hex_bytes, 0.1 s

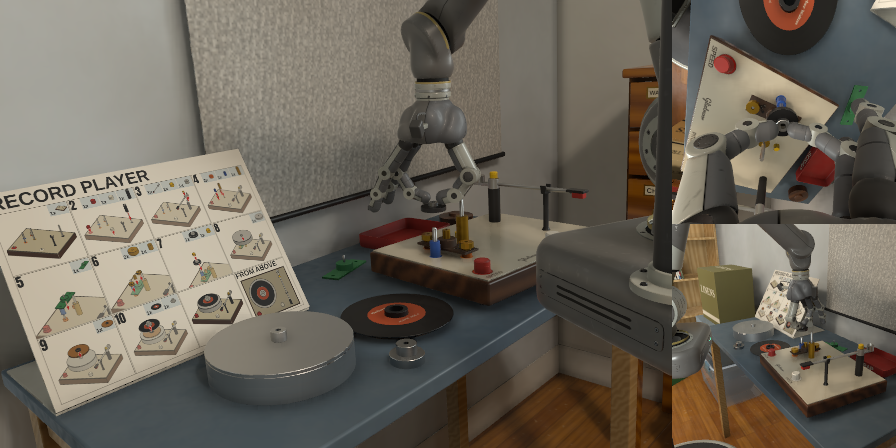R 147 242 1079, -5 100 3, -89 -5 45, 10, tips 0 -19 158, 30 96 176, 0 14 160, -30 96 175. Base. Camera 390, -2 24 97, 100 9 0

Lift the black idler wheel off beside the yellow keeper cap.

7A17E4775800800800FFF8008008008007F38018008008008007F1808800800800
